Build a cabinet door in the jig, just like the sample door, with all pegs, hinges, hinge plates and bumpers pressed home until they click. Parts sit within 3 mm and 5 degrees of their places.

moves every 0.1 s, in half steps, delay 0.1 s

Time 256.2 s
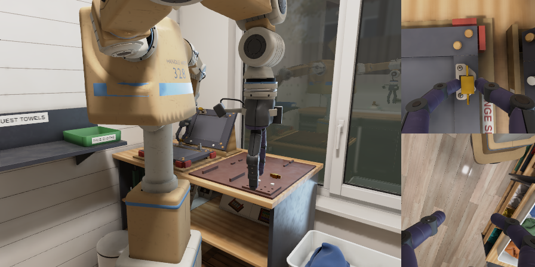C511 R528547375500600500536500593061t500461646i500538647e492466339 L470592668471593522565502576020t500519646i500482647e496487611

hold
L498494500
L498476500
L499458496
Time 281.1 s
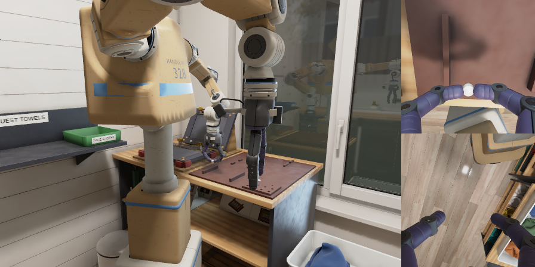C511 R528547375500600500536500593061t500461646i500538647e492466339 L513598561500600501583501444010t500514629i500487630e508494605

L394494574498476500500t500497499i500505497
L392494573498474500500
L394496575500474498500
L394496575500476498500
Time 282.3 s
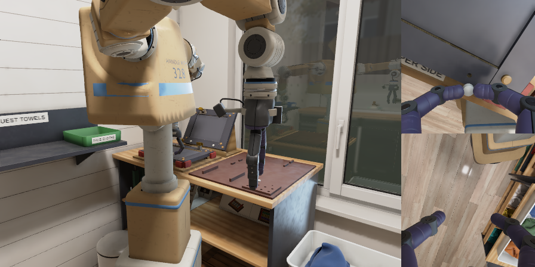C511 R528547375500600500536500593061t500461646i500538647e492466339 L465598595500600500598500480009t500514630i500488630e493483611

hold
hold
hold
L498498498
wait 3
L499502504499500494500
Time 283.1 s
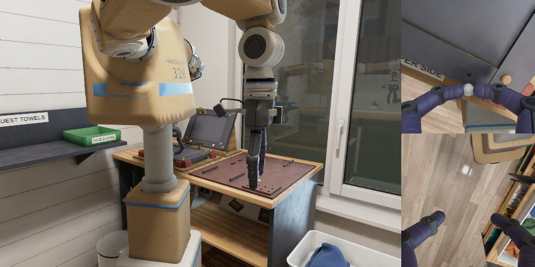C511 R528547375500600500536500593061t500461646i500538647e492466339 L465598594500600500598500479009t500514630i500488630e493483611

L501504506499500487500
L500508508499500485500
L500512508499500485500
L499510506
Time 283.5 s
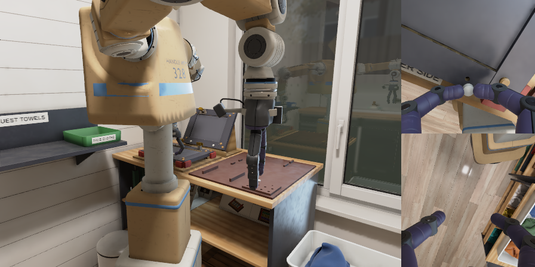C511 R527547375500600500536500593061t500461646i500538647e492466339 L466600596507600499598493479009t500514630i500488630e492488611

L500506500
L498504498
L498504498
L498504500
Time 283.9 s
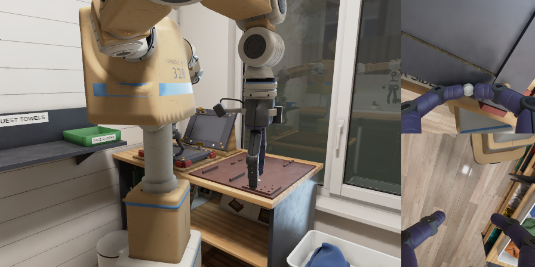C511 R528547375500600500536500593061t500461646i500538647e492466339 L466602596510600499597490479009t500514630i500488630e491490611

L498504500
L498504500
L498504500i500503499
Lt500499500i500501500
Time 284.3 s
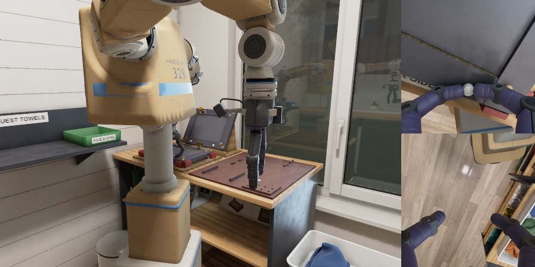C511 R527547375500600500536500593061t500461646i500538647e492466339 L466603596510600499597490479009t500514630i500488630e491491610

Lt500501500i500499500
Lt500504500i500497500
Li500497500
hold
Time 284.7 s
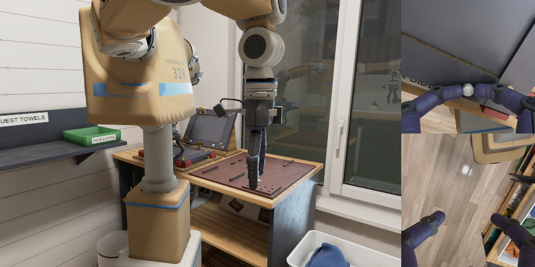C511 R528547375500600500536500593061t500461646i500538647e492466339 L466603596510600499597490479012t500515630i500486630e491491610

hold
Li500498501
L496496499
L496486499i500498501
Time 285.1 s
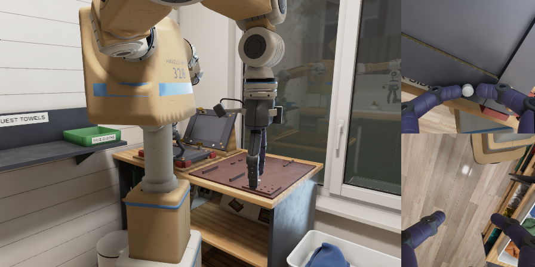C511 R528547375500600500536500593061t500461646i500538647e492466339 L466603596510600499597490479016t500518630i500485629e491491610

L498478500
L498480500
hold
hold
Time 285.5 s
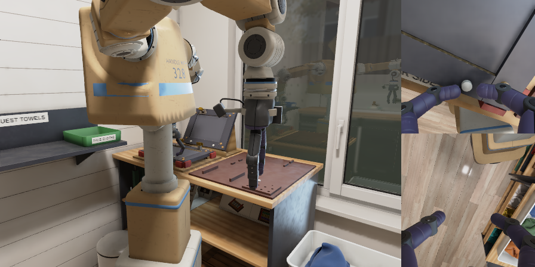C511 R528547375500600500536500593061t500461646i500538647e492466339 L466600596510600499597490479018t500518630i500483630e491489611

hold
Lt500494500i500504501
hold
Li500505500
Lt500497500i500505500
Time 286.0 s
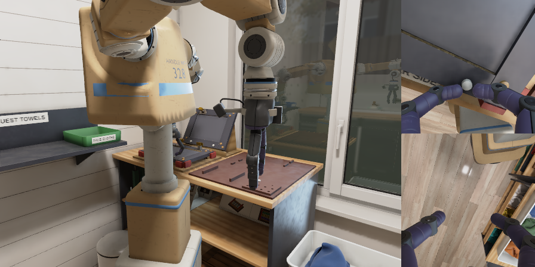C511 R528547375500600500536500593061t500461646i500538647e492466339 L466600596510600499597490479009t500513630i500487631e491489611

Lt500497500i500505500
Lt500497500i500505500
Lt500496500i500505500
Lt500496500i500505500
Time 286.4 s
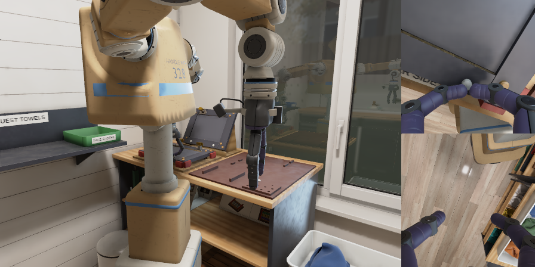C511 R528547375500600500536500593061t500461646i500538647e492466339 L466600596510600499597490479001t500510630i500492631e491489611

L498500500500500502500t500496500
L498502500501500506500t500499499i500504498
L498504500502500509500t500498498i500505497
L500506500502500511500
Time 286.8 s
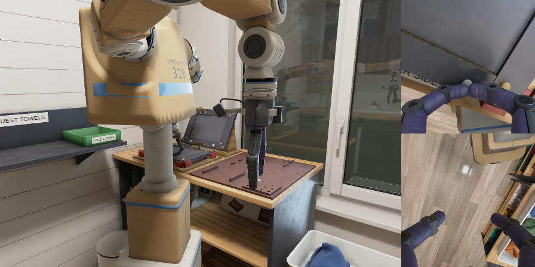C511 R528547375500600500536500593061t500461646i500538647e492466339 L466601596506600500598494479000t500508630i500495631e492488611

L500512500500500510500
L500518500500500508500t500492496i500513493
L500520500t500486492i500521486
L502518500t500484490i500525482
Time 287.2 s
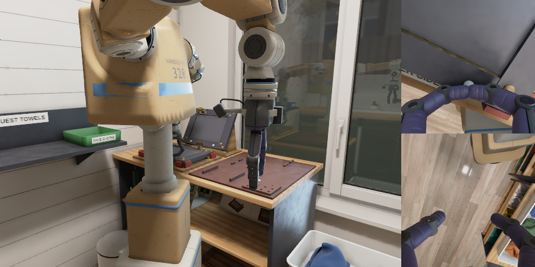C511 R528547375500600500536500593061t500461646i500538647e492466339 L466602596501600501598500479000t500507628i500495628e493486611

hold
hold
L500498500t500487492i500521486
L502478498t500498498i500508495
L512464490500502500500t500510502i500491501
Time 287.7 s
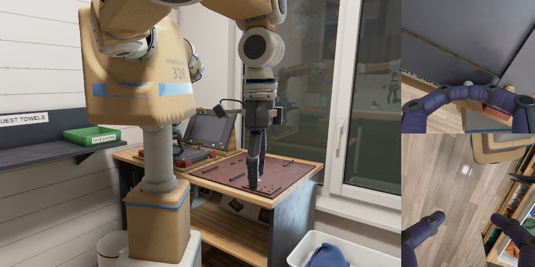C511 R527547375500600500536500593061t500461646i500538647e492466339 L466602596501600500598499479000t500506628i500496629e493485611

L527458479500508500500t500515503i500484502
L554472458500514500500t500512503
L576484443500520500500t500506501
L592494432498526500500
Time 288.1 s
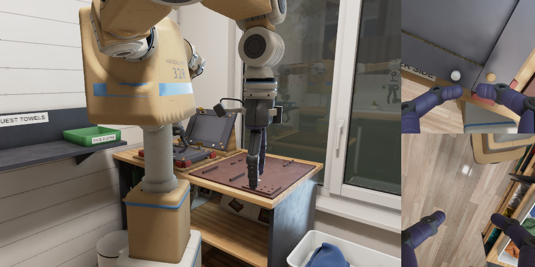C511 R528547375500600500536500593061t500461646i500538647e492466339 L472596592500600501597500474018t500519631i500484630e495478612

L597498427498526500500
L602502426500528500500
L602504426500528500500
L602506426500528502500
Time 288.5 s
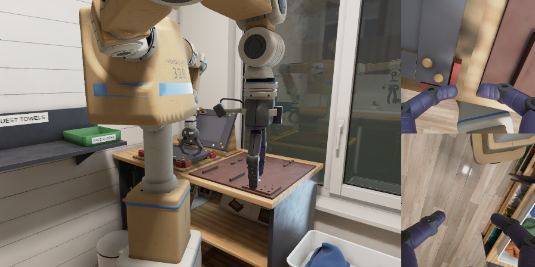C511 R528547375500600500536500593061t500461646i500538647e492466339 L495596576501600500589499455024t500520631i500480631e498480611

L601506428500528502500e550572478
L601506430502528500500e569576466
L601506428502528500500e578576453
L597508429502526500500e580570443
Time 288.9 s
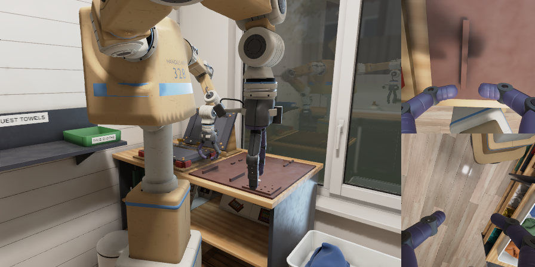C511 R528547375500600500536500593061t500461646i500538647e492466339 L516597561501600500579499438024t500520631i500480631e510495605

L599510427502526502500
L599512427502528500500
L597512427502528500500
L597512427500528500500
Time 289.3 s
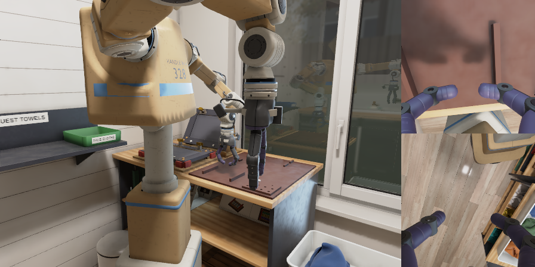C511 R528547375500600500536500593061t500461646i500538647e492466339 L535599548501600500567499426024t500520631i500480631e522504595

L599512427500526500500
L594514432500524498500
L583514438500522498500
L561514456500518498500
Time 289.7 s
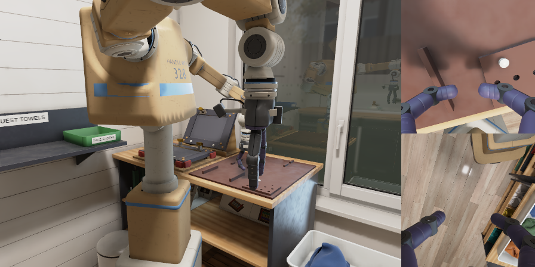C511 R528547375500600500536500593061t500461646i500538647e492466339 L557603532500600500551500414024t500520631i500480631e538510573

L539512471500512498500
L519508488
hold
hold
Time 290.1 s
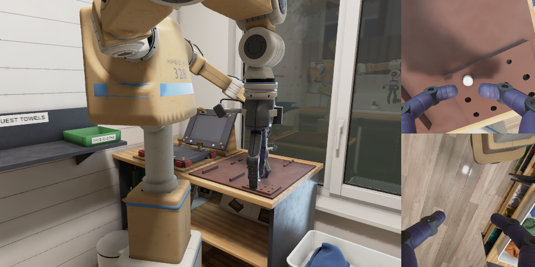C511 R528547375500600500536500593061t500461646i500538647e492466339 L565605526500600500544500410024t500520631i500480631e540511567

hold
hold
hold
L496508501
L496516501
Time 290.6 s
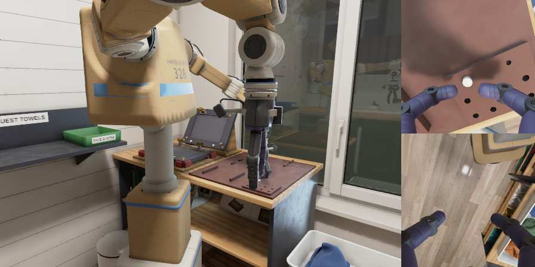C511 R528547375500600500536500593061t500461646i500538647e492466339 L565606526500600500545500410024t500520631i500480631e540511567

L498522502
L497520503
L498518502
L498512502
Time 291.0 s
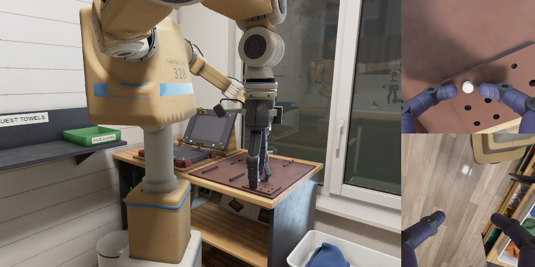C511 R528547375500600500536500593061t500461646i500538647e492466339 L565610527500600500545500411024t500520631i500480631e539513566

L498506500
Lt500501500
hold
Lt500495501i500509501
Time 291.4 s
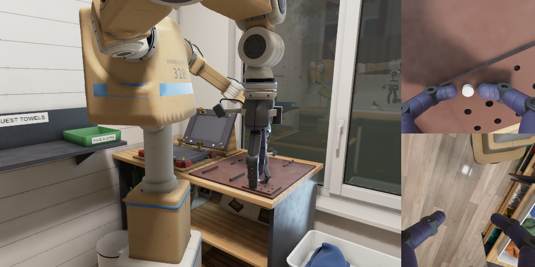C511 R527547375500600500536500593061t500461646i500538647e492466339 L565611527500600500545500410023t500520629i500480630e539514566

Lt500496501
Lt500496501i500504501
Lt500498501i500504501
L495502503t500498501i500499501
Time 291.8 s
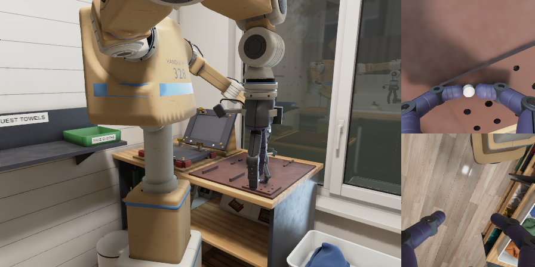C511 R527547375500600500536500593061t500461646i500538647e492466339 L565611526501600500545499410012t500516630i500486630e539514566

Lt500497501
Lt500501500i500502500
Lt500499499i500505498
hold
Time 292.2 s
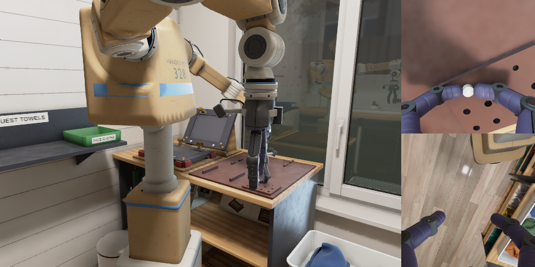C511 R528547375500600500536500593061t500461646i500538647e492466339 L565611526501600500545499410011t500515629i500487630e539514566

Lt500498499i500505498
Li500504499
hold
hold
L498494502
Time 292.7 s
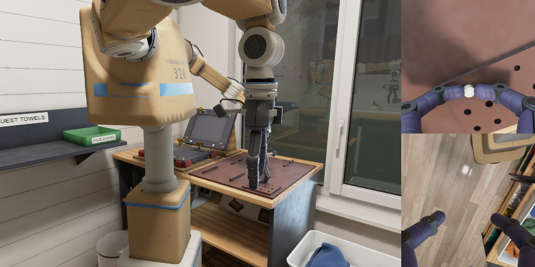C511 R527547375500600500536500593061t500461646i500538647e492466339 L565611526501600500545499410010t500515629i500488629e539514566

L498486502
L498476502
L495472503t500497499i500504498
L485470511500498500500
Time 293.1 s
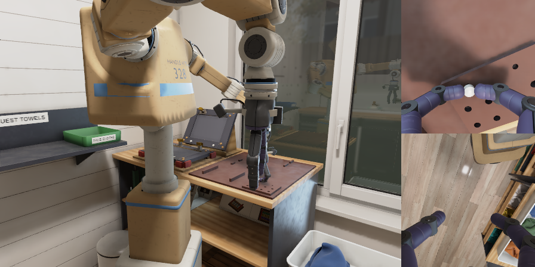C511 R528547375500600500536500593061t500461646i500538647e492466339 L565609527501600500545500410010t500515629i500489630e540513567

L471470520500494500500
L447474540500488500500
L422480557500482500500
L401482571500476502500
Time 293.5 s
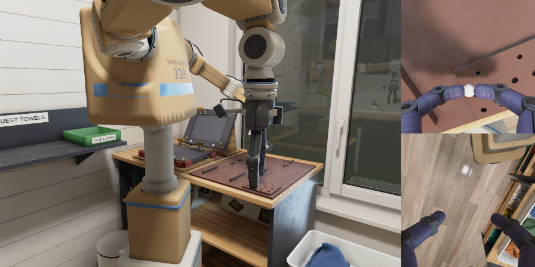C511 R528547375500600500536500593061t500461646i500538647e492466339 L557603532501600500550499413010t500515629i500489630e535510578

L394484575500474502500
L391488577500474502500
L391490579500474502500
L391490579500474502500
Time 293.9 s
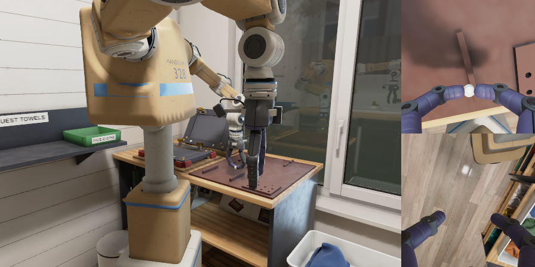C511 R527547375500600500536500593061t500461646i500538647e492466339 L536601547501600500564499424010t500515629i500489630e520504595

L391490579500474500500
L389490579500474500500
L391490577500474502500
L391492577498474502500
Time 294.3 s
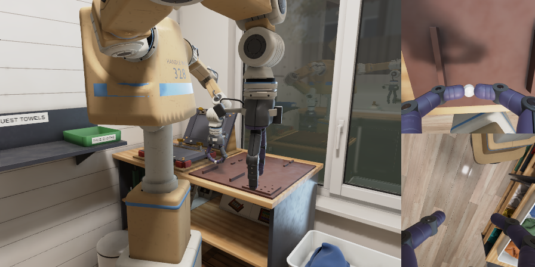C511 R527547375500600500536500593061t500461646i500538647e492466339 L514599564501600501578500437010t500515629i500489630e505491608

L391492577498474500500
L391492579498474498500
L391492581500474498500
L393494579500474498500
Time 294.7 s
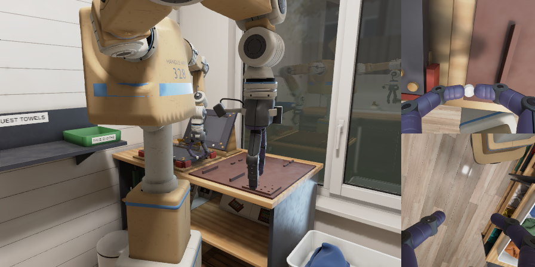C511 R528547375500600500536500593061t500461646i500538647e492466339 L495598577500600500587501450010t500515629i500489630e498481611

L393494577498474498500
L393494577498474498500
L391494579500474498500
L394496575500474500500
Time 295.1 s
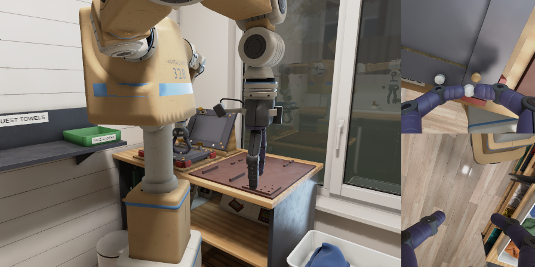C511 R528547375500600500536500593061t500461646i500538647e492466339 L470597596500600500595500469010t500515629i500489630e494480612

L390498577500474500500
L389498579502474498500
L394498575502476498500
L399500570502476498500
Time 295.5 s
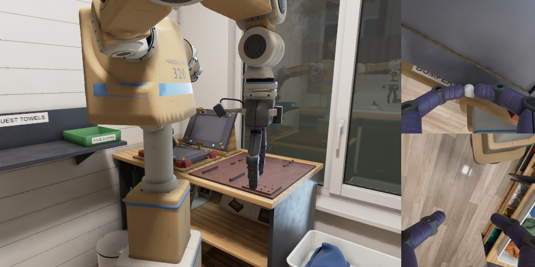C511 R528547375500600500536500593061t500461646i500538647e492466339 L448597612500600500599500487010t500515629i500489630e486492611

L409504562502478500500
L428506548502482500500
L452508533502488498500
L476506517
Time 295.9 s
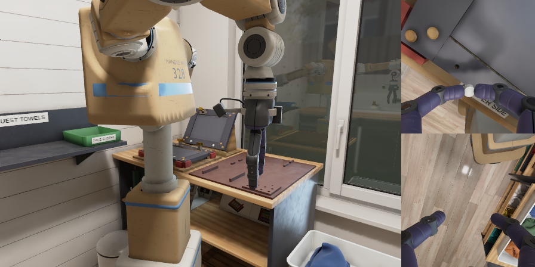C511 R527547375500600500536500593061t500461646i500538647e492466339 L433597623499600499600501500010t500515629i500489630e475499608

hold
hold
L500498498502498500500
hold
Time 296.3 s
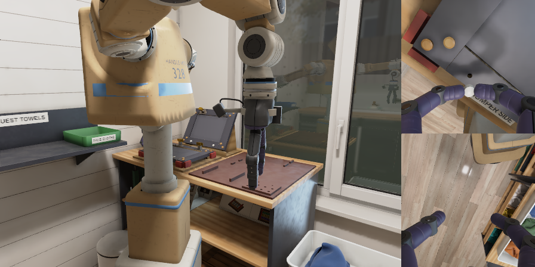C511 R527547375500600500536500593061t500461646i500538647e492466339 L430598626500600500600500503010t500515629i500489630e471501607

hold
L499502504501500494500
L499502506501500488500
L497504505501500484500
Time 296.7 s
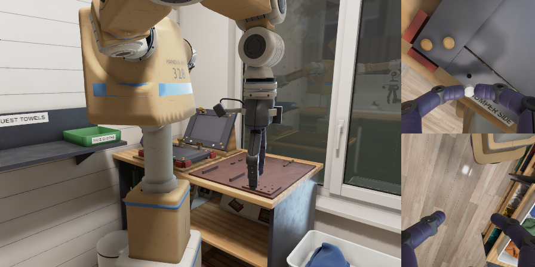C511 R528547375500600500536500593061t500461646i500538647e492466339 L430599626503600501600497503010t500515629i500489630e467502606

L497504505501500484500
L499508506501500486500
L499508504501500488500
L500508502502500490500
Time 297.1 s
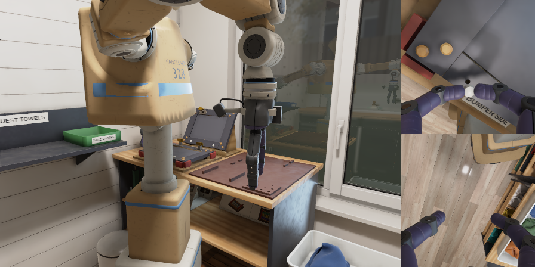C511 R527547375500600500536500593061t500461646i500538647e492466339 L430600628511599501599489503010t500515629i500489630e460503603

L498504500
L498504500
L498504498
L498504498
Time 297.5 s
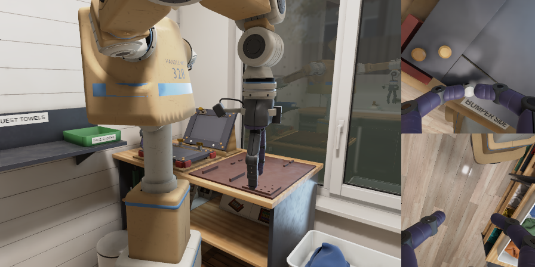C511 R527547375500600500536500593061t500461646i500538647e492466339 L430602628516599501599484503010t500515629i500489630e454505600

L500504500
L500504500
L498502500i500504499
Lt500499500i500501500
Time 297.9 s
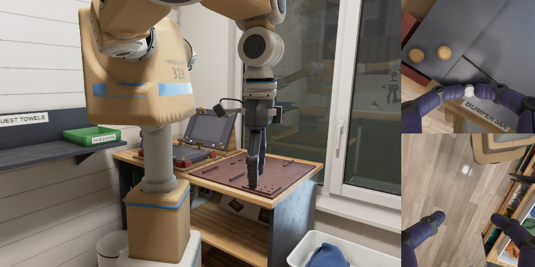C511 R527547375500600500536500593061t500461646i500538647e492466339 L430603628516599501599484503009t500515629i500489629e453506599

Lt500501500i500499500
Lt500503500i500496501
Lt500503499i500496500
hold
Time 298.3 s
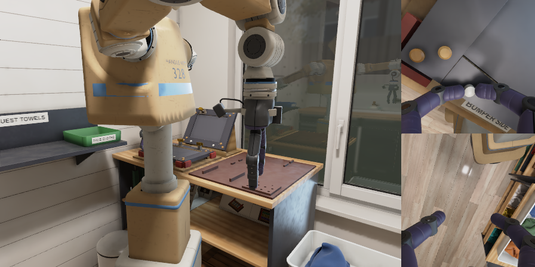C511 R527547375500600500536500593061t500461646i500538647e492466339 L430603628516599501599484503013t500517630i500488629e453506599

Li500497501
Li500497501
Li500497502
L500488498t500499501
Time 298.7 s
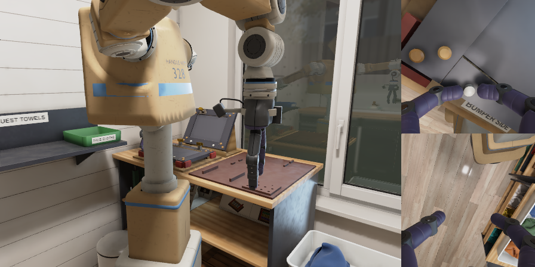C511 R527547375500600500536500593061t500461646i500538647e492466339 L430603628516599501599484503016t500519629i500486629e453506599

L500478498i500496502
L500480500
Li500499500
hold
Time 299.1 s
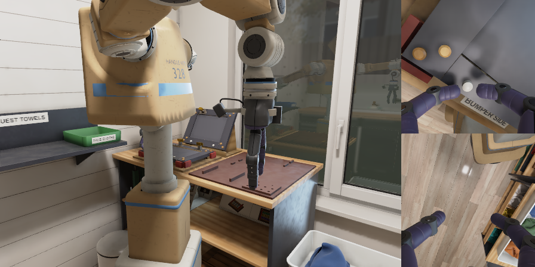C511 R527547375500600500536500593061t500461646i500538647e492466339 L430600628516599502599484503018t500518630i500483631e455504601

hold
Lt500495500i500505500
hold
Li500505500
Lt500497500i500505500
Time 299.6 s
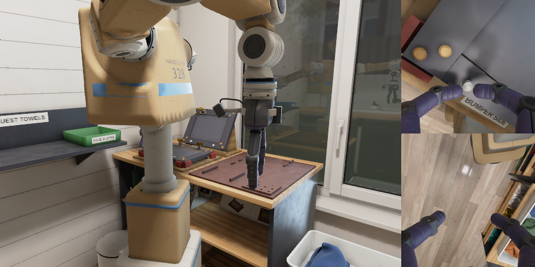C511 R527547375500600500536500593061t500461646i500538647e492466339 L430600628516599501599484503009t500513630i500487630e455504601

Lt500497500i500505500
Lt500497500i500505500
Lt500496500i500505500
Lt500496500i500505500
